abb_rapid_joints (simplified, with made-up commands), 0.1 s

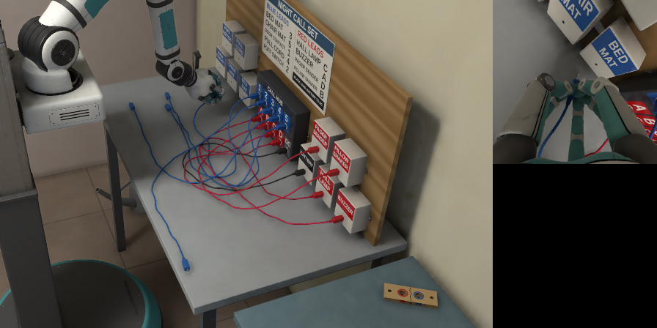R joints -24 53 119 7 -42 106, 608 226 83, 73 24 -64, 12 -97 -22, 7, tips 0 -9 141, 5 -1 140, 6 8 141, -3 14 143, -11 -9 144. Torso joints 791. Base. Camera -97 -1507 1201, 35 72 -60, 92 -40 5
MoveAbsJ [-24.4,52.7,119.2,7.4,-41.9,105.7], v10, fine, tool0;
g_MoveTo 6.5;
Set_thumb [0.0,-9.4,141.3];
Set_index [4.9,-1.2,139.5];
Set_middle [6.0,8.4,141.3];
Set_ring [-3.0,13.8,143.3];
Set_little [-11.5,-9.3,143.6];
Set_torso [790.9];
Set_base [0.0,0.0,0.0];

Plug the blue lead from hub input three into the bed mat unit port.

MoveAbsJ [-27.5,55.3,115.4,21.8,-42.0,103.2], v600, fine, tool0;
g_MoveTo 15.5;
Set_thumb [0.0,9.1,126.7];
Set_index [-18.9,6.5,116.8];
Set_middle [-10.9,-14.6,116.4];
Set_ring [11.9,-16.2,115.4];
Set_little [18.4,7.7,114.7];
Set_base [0.2,0.0,0.0];
